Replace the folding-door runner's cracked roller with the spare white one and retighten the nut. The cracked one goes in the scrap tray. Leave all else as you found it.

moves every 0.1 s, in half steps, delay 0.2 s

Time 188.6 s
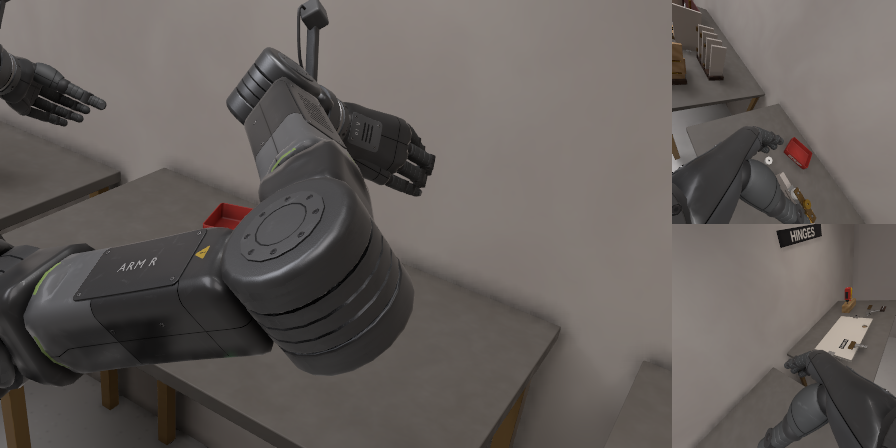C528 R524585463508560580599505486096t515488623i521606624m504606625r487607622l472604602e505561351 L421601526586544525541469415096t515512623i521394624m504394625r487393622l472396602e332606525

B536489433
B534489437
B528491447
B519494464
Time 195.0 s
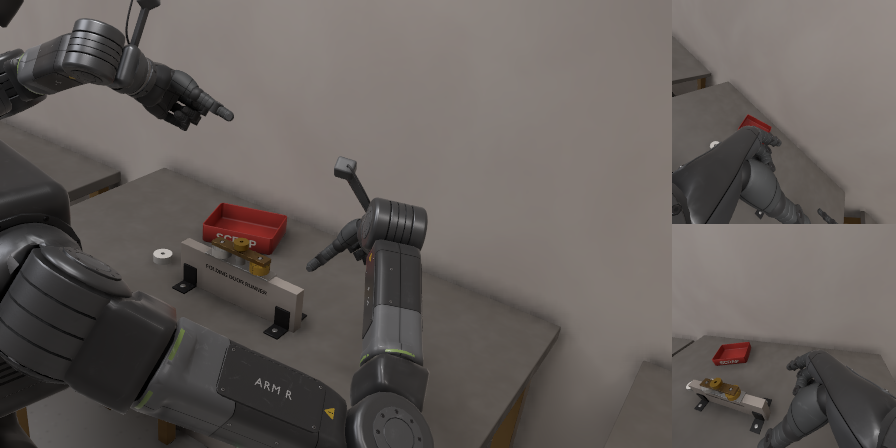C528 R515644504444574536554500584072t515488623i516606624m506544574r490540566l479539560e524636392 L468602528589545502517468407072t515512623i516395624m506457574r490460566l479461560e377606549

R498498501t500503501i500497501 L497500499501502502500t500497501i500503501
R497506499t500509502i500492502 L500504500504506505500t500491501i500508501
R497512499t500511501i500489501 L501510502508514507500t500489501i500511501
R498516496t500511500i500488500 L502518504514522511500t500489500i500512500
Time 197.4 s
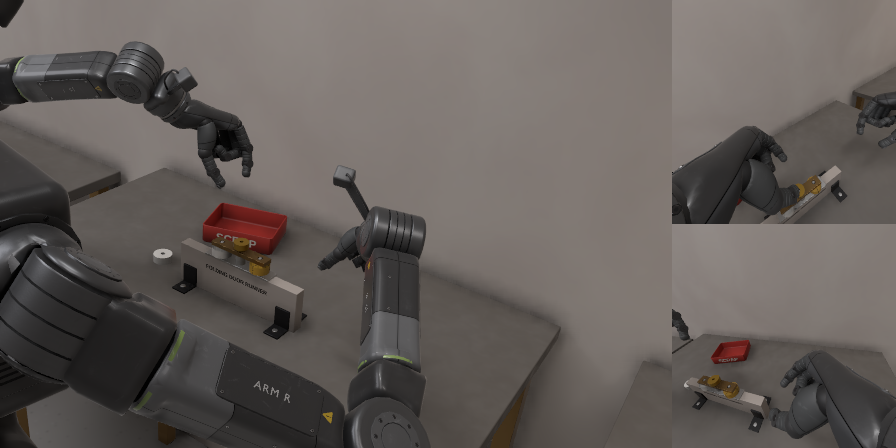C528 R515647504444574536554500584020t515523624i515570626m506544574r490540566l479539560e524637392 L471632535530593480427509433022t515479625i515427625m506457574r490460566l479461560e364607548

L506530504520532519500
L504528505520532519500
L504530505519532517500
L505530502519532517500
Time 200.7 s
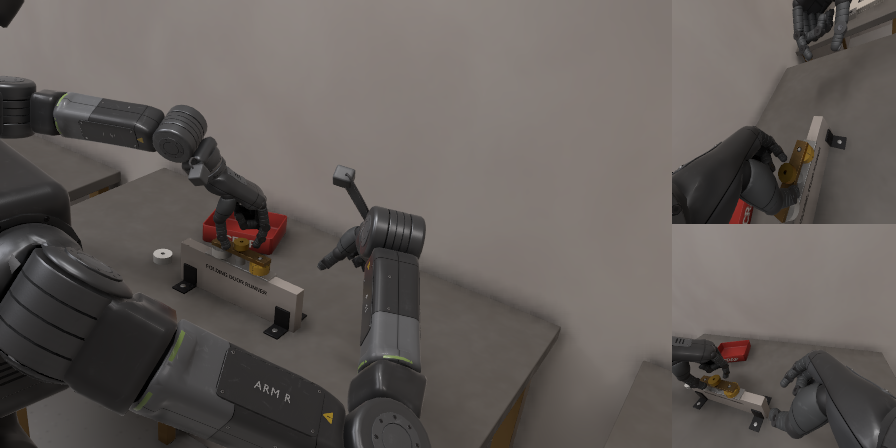C528 R515647504444574536554500584020t515523624i515570626m506544574r490540566l479539560e524637391 L476663537500600500404500473022t515479625i515427625m506457574r490460566l479461560e375615547

hold
Lt500494500i500505500
L500496500500494500500
L500498500500466500500i500505500
L499498498500430500500t500495500i500505500
L498498496502398499500t500500499i500505500
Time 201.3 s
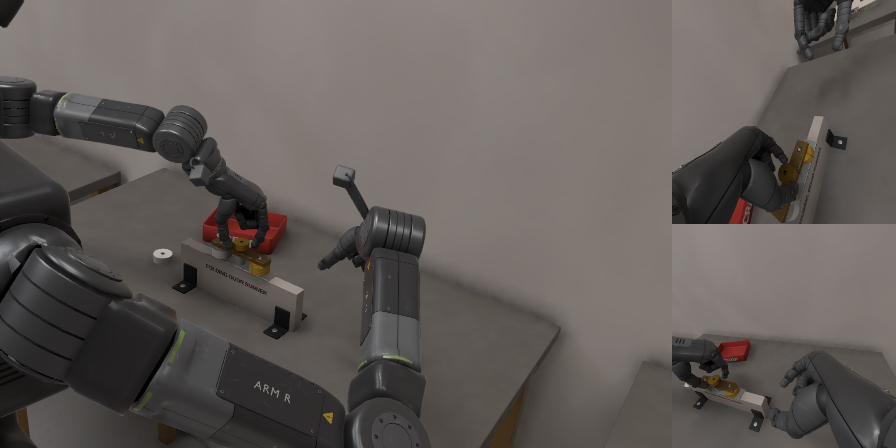C528 R515647504444574536554500584020t515523624i515570626m506544574r490540566l479539560e524637391 L476663537500600500406500467015t515474625i516431625m506457574r490460566l479461560e376615547

L501496497502382499500t500495499i500505499
L501498497502374499500t502481494i502518494m500500498r500500498l500500498e605510479
L499498498501372502500t504466487i505531486m500500497r500500497e615480476
L499498498501372502500t506461482i507537481m500500497l501500497e616446473
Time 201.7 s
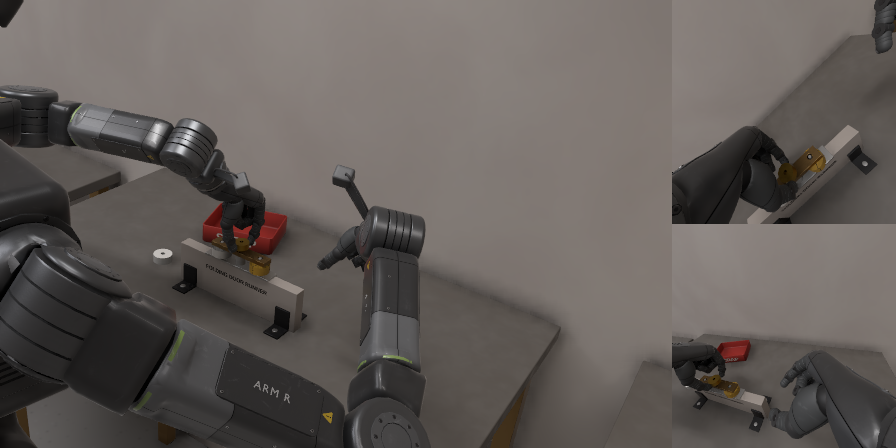C528 R515647504444574536554500584020t515523624i515570626m506544574r490540566l479539560e524637391 L476663537501600499451500413011t514472624i515435625m506457574r490460566l479461559e390618545

L497496499501372502500i507536482m500500497r500500497e611430467
L497496499501372502500t506464483m500500497r500500497l501499498e609426459
L496496497501372502500t506467486i506533485m500500497l501499498e597432453
L496496497501372502500t505471488i505529487m500500497r500500497l500500498e587440450
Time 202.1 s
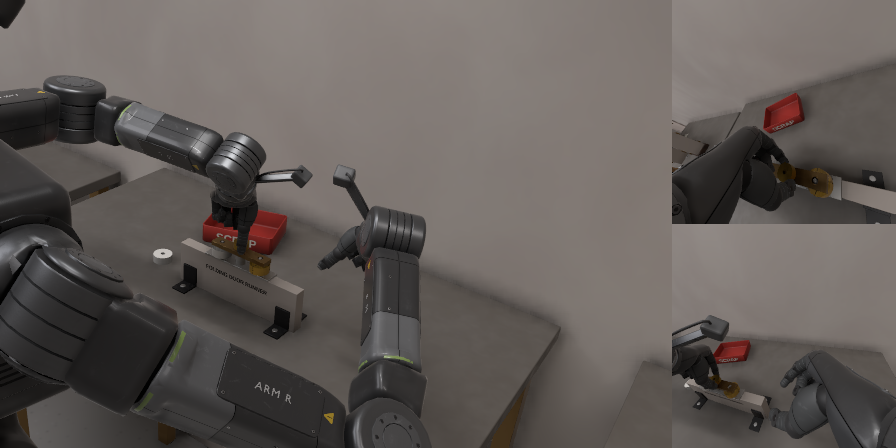C528 R515647504444574536554500584020t515523624i515570626m506544574r490540566l479539560e524637391 L476663537501600500532499405009t514470624i515435625m506457570r490460562l479461556e410607539

L496496497500374500500t503479493i503521492l500500499e575448448
L496496497500384500500t500493498i501508498m500500501r500500501e562460453
L496496497500406500500t498500500i500499500l500500501e543480464
L496496497499472498500t498501500
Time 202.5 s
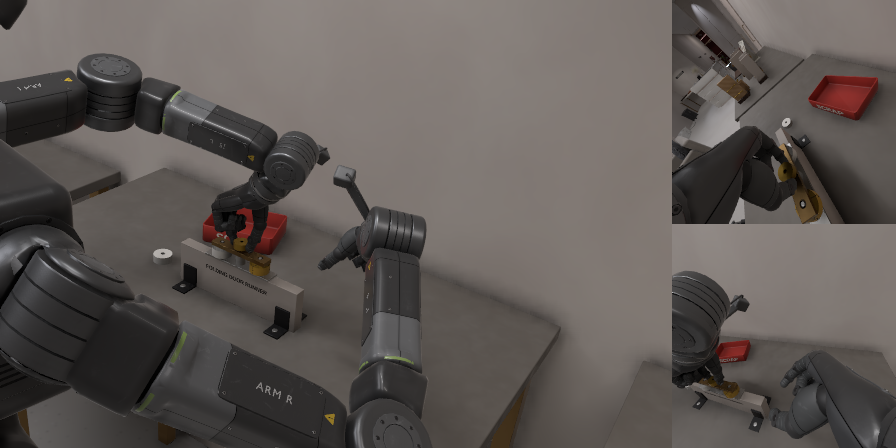C528 R515647504444574536554500584020t515523624i515570626m506544574r490540566l479539560e524637391 L476663537500600500591500458009t515470624i515434625m506457567r490460560l479460554e424597530

L496496497499542498500t499502500i500499500
L496498497500596500500t500502500i500499500
L496498500500616500500t500506500i500497500m500500501r500500501l501500501
L498498501498624501500i500496499m500500502r500500502l500500502
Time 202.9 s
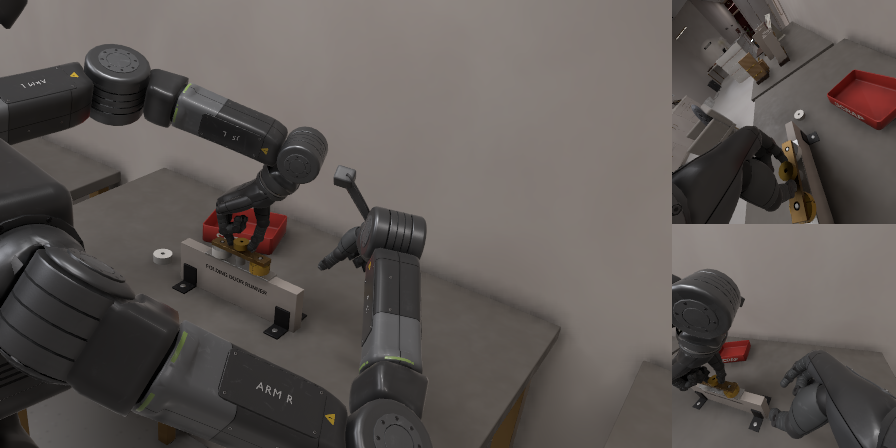C528 R515647504444574536554500584020t515523624i515570626m506544574r490540566l479539560e524637391 L476663537500600501586500449013t514472624i515432626m506457569r490460561l479460555e424593530

L496498502498626501500t501503500m500501503l500501502
L498498501500628500500i500499500m500500502r500500502l500501502
L496498500500628500500i500501500m500499503r500500502l500500502
L497498499500626500500e409470537
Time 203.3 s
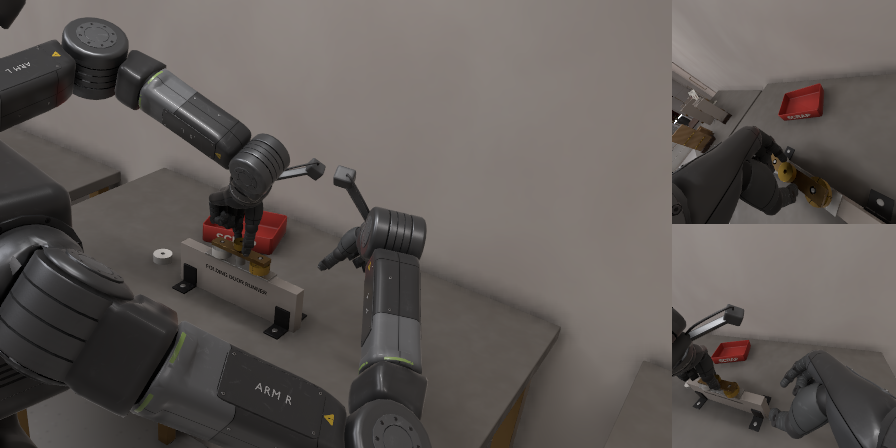C528 R515647504443574536554500584020t515523624i515570626m506544574r490540566l479539560e524637391 L476663537500600500521500402019t514477624i515428625m506457571r490460563l478461557e412586537

L497498499500626500500i500501500r500500502
R497498499 L497498499500628500500m500500501l501500501
L496498500500626500500t500498500
L496498502499616498500t500496500i499504500m500500501
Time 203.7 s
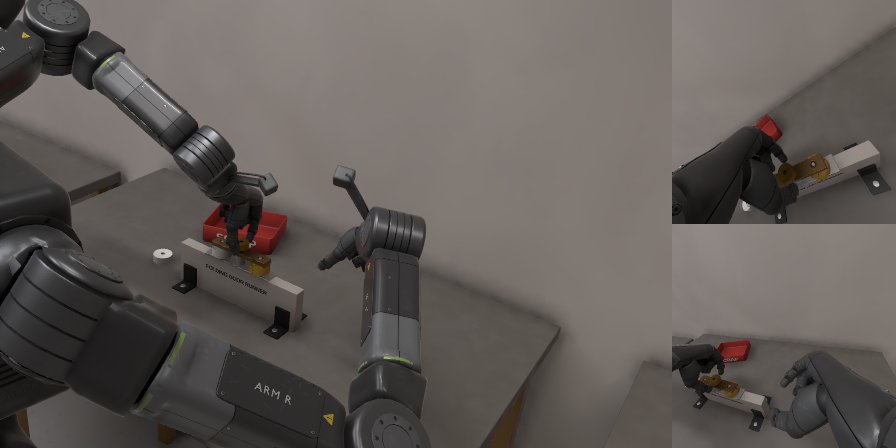C528 R515647504444574536554500584020t515523624i515570626m506544574r490540566l479539560e524637391 L476663536499600500442500419019t515477624i515429625m506456573r490460566l479461559e395582544

L498498501499592498500
L501498502499528498500t500497500i500504500e477510507
L501498502499458498500t500500501
L502498499500404500500t501491498i502509498m500500499r500499499l500500499
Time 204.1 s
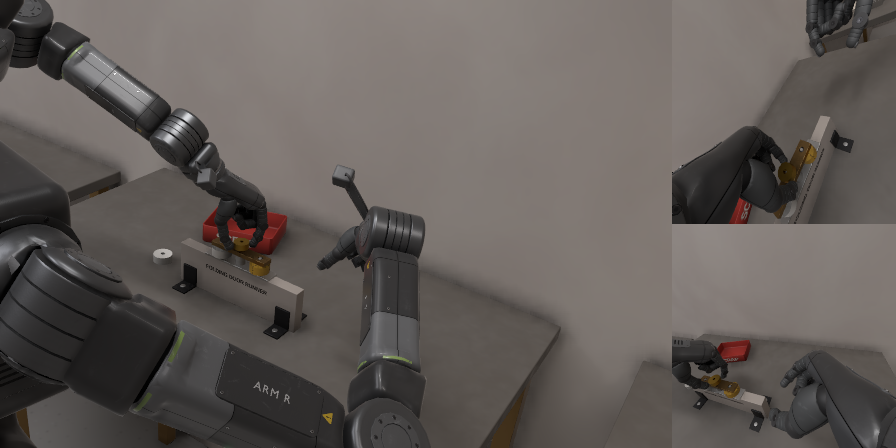C528 R515647504444574536554500584020t515523624i515570626m506544574r490540566l479539560e524637391 L476663537500600501407500464014t515473624i515432625m506456574r490460566l479461560e383582546

L502496499500382500500t502476492i503523492m500500497r500500497l500500498
L501496497500372500500t505463484i506535484l500500497
L499496498502370499500i506534484m500500497r500500497
L499496498502370499500t505466485i506532485m500500497r500500497l501500497e607512460
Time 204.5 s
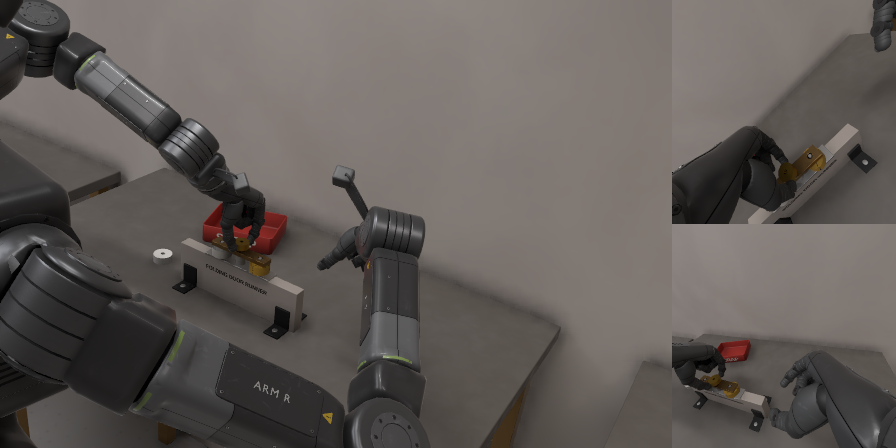C528 R515647504444574536554500584020t515523624i515570626m506544574r490540566l479539560e524637391 L476663537500600499450499413010t514471624i515435625m506456572r491460564l479461558e395585544

L499494498502370499500t505470488i505528488m500500497r500500497e602508453
L499494498500370500500t505474491i504524491m500500497r500500497l501499498
L499496498501372502500t504479493i502520493m500500497r499500497l500500498
L499496498501370502500t504483495i501516495m500500497l500500498
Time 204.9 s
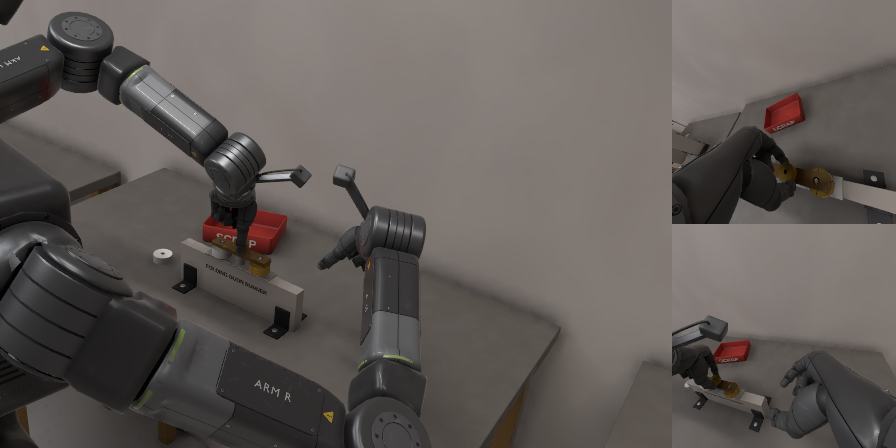C528 R515647504444574536554500584020t515523624i515570626m506544574r490540566l479539560e524637391 L476663537501600500530500405010t513471624i517436625m506456568r491460560l479460555e414587537

L499496498500370500500t503488497i500512497r500500498l500500499e567524455
L499496498500382500500t500496499i502504499m500500501r501500500
L499494498500406500500t499500500i502500500m500500502r501500502l501500501e537504467
L497496499500472500500t499501500i502500500
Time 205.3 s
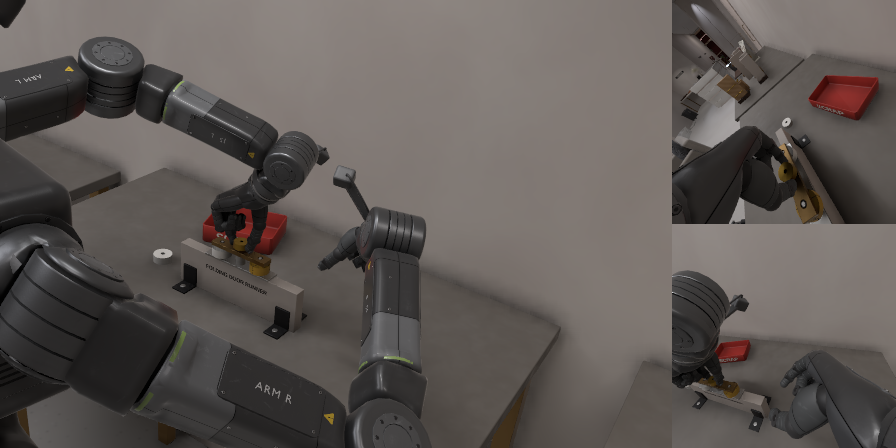C528 R515647504444574536554500584020t515523624i515570626m506544574r490540566l479539560e524637391 L476663537500600501591500458011t514471624i516434625m507456566r491460558l479460553e425593529

L497496499499542498500t500502500i502500500
L497498499500596500500t500503500i501499500
L496498500500618500500t500503500i501498500
L496498502500626500500
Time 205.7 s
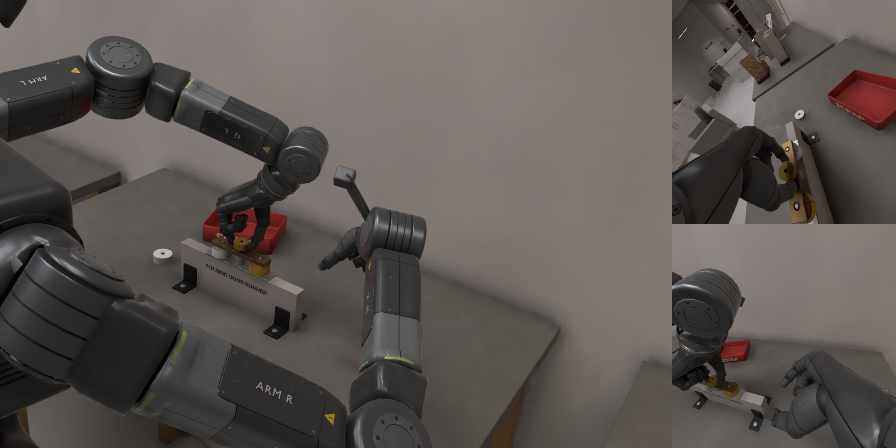C528 R515647504444574536554500584020t515523624i515570626m506544574r490540566l479539560e524637391 L476663537500600500586500449014t513473624i518432626m506456567r491460560l480460554e425589529

L496498502498626501500i500499499
L498498501500626500500t501503500i499500500m500500502r499500502l500500502
L497498499500626500500i497500500m500500504l499500503
L496498497500626500500t501502500m500500505l500500503
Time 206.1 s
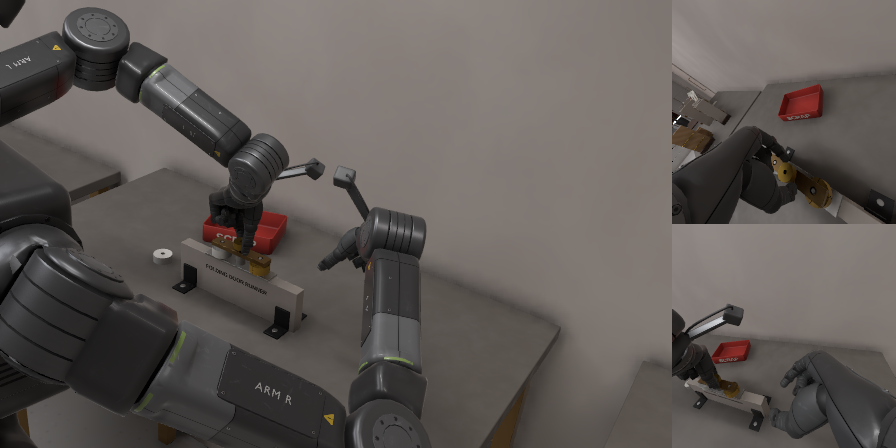C528 R515647504444574536554500584020t515523624i515570626m506544574r490540566l479539560e524637391 L476663537500600500521500402017t513475624i518430625m506456568r491460561l479460554e414582535

L496498500500626500500i498500500m500500504r500500502l500501503
L497498499500626500500t501500500m500500503r500500502
L496498500500626500500t501497500i500503500r500499503l500500502
L497498499500616500500t501496500i500505500e412516524
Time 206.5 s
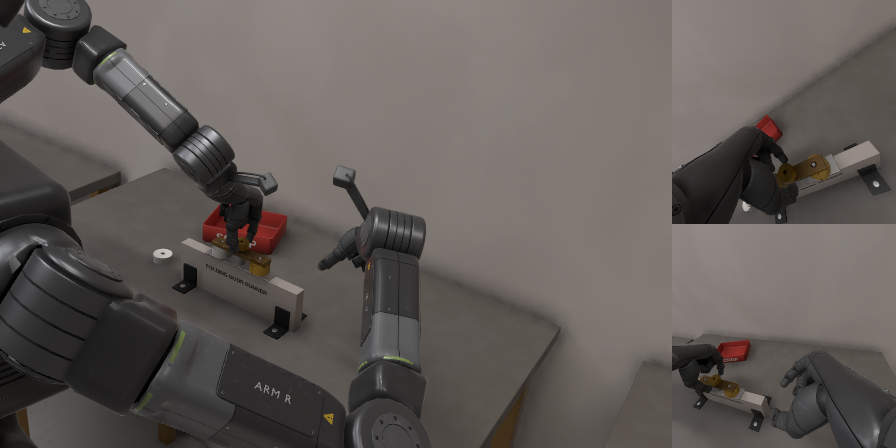C528 R515647504444574536554500584020t515523624i515570626m506544574r490540566l479539560e524637391 L476663536499600500442500419019t514477624i515430626m507457573r490461564l479461558e396579543

L498498501497594499500t500496500
L501498502497528499500t500496501i499501500e468532513
L501496502499458498500t501493498i501510497m500500499
L499498498500404500500t502481494i503520493m500500497r500500497l500500497
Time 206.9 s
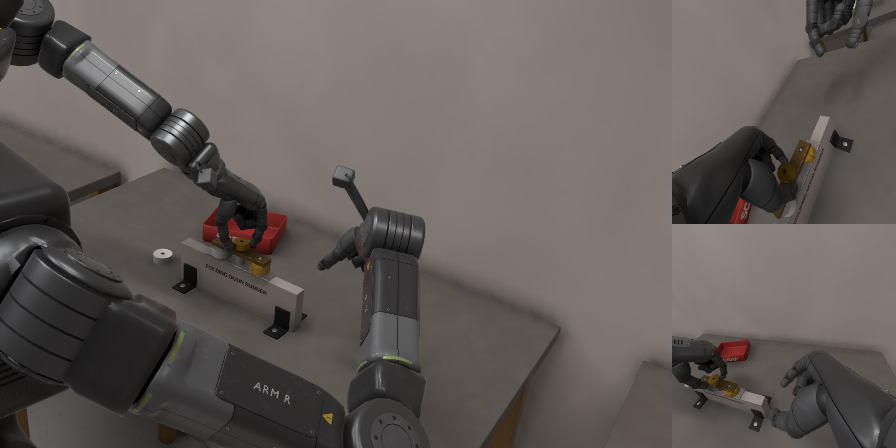C528 R515647504444574536554500584020t515523624i515570626m506544574r490540566l479539560e524637391 L476663537499600500406500465013t515473624i515433626m507457574r490460566l479461559e384581546

L500498500502382499500t503477492i504524491l501500497
L499496498502374499500m500500497
L499496498502370499500t503476491i504525490m500500497r500500497l501499498
L499496498500370500500m500500497l500500498e607512460
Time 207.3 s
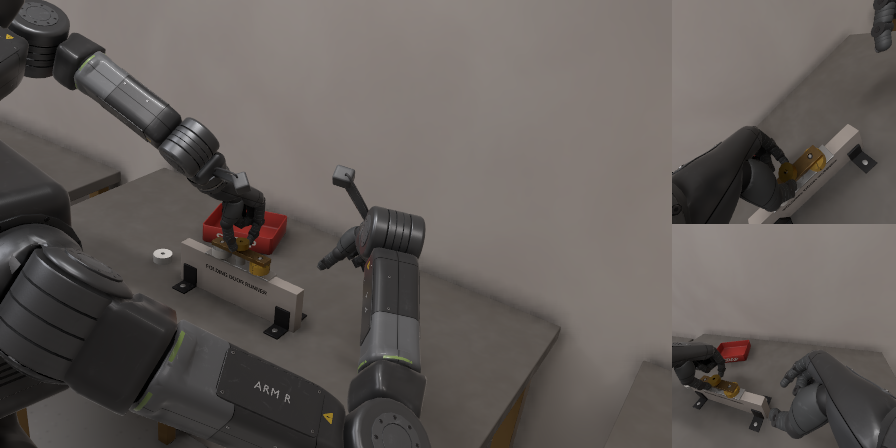C528 R515647504444574536554500584020t515523624i515570626m506544574r490540566l479539560e524637391 L476663537500600500450500413010t515471624i516436625m507456571r490460563l479461557e395585544

L499496498500370500500t504478492i503523491m500500497r500500497l500500498e607508451
L500496500501370502500t504479493i502522492m500500497r500500497l500500498
L499496498501370502500t504481493i501521492m500500497l500499498
L499496498501370502500t504482494i501519493m500500497r499499497l500499498
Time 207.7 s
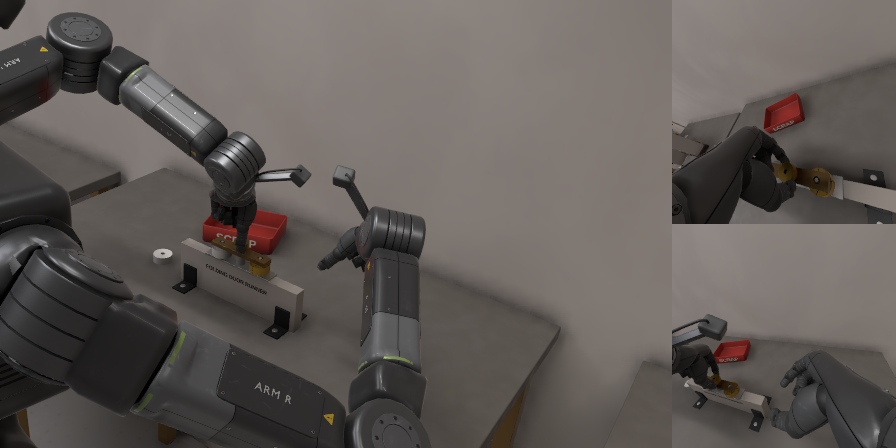C528 R515647504444574536554500584020t515523624i515570626m506544574r490540566l479539560e524638391 L476663537500600500530499405010t514471624i517436625m507456567r491460560l479460554e414588537

L499496498500374500500t503487496i501514495r500499499e560526458
L498496496500382500500t500495499i502505499m500500501r500500501l500501500e552516460
L498496496500400500500t499500500i502500500l500501501e539506466
L499496498500436500500t499501500i502499500m500500502
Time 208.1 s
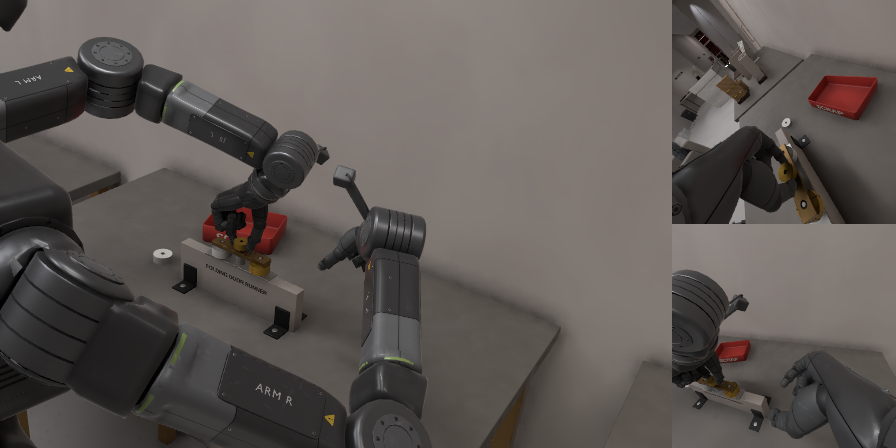C528 R515647504444574536554500584020t515523624i515570626m506544574r490540566l479539560e524637391 L476663537500600500590500457011t515471624i516435625m507456565r490459558l479460552e425593529

L499496498500472500500t500502500i501499500
Lt500503500i500499500
Lt500503500i500499500
hold
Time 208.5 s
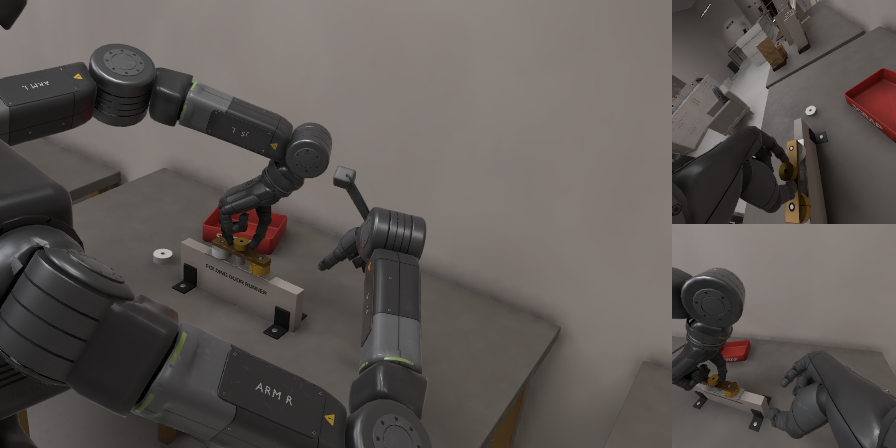C528 R515647504444574536554500584020t515523624i515570626m506544574r490540566l479539560e524637391 L476663537500600500599500484014t514473624i517432625m507456566r490460559l478460553e428594526

hold
hold
L496498502
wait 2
L496498500500534500500t500501500l500500501
L496498502500570500500t501502500i499500500m500500504r500500502l500500502
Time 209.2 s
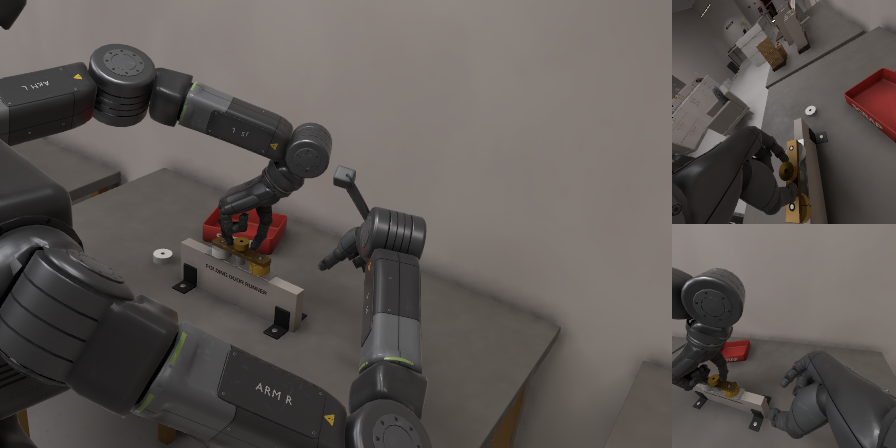C528 R515647504444574536554500584020t515523624i515570626m506544574r490540566l479539560e524637391 L476663537500600500599500484017t514475624i517431625m507456566r490460559l478460553e428594526

L496498500500604500500i498499500m500500506
L496498500500618500500t501501501m500500506
L496498500500626500500r500500502l500500502
L496498502500626500500m499500502e439454534
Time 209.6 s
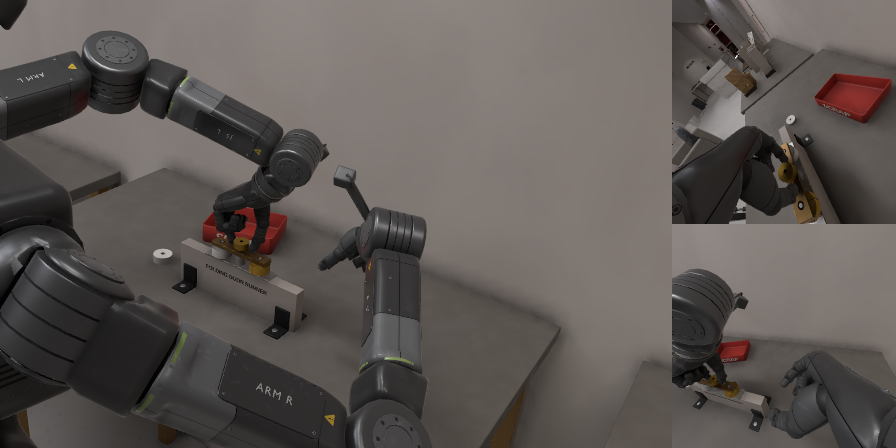C528 R515647504443574536554500584020t515523624i515570626m506544574r490540566l479539560e524637391 L476663537500600500574500432019t514477624i516430625m507457572r490460561l478460555e423588530

L497498499500626500500r500500502
L497498499500626500500r500500502l501500502
L496500497498626501500m500500501
L496498500498626501500r500500502
